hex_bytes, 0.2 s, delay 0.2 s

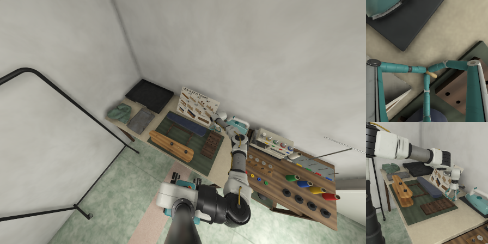R 338 1214 585, 0 100 0, -30 0 -95, 7, tips 0 -9 166, 9 5 167, -10 5 167. Base. Camera 1992, 0 87 49, 100 0 0

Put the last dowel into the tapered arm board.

8018017CA800800800F94800800800800800800800800800800800800
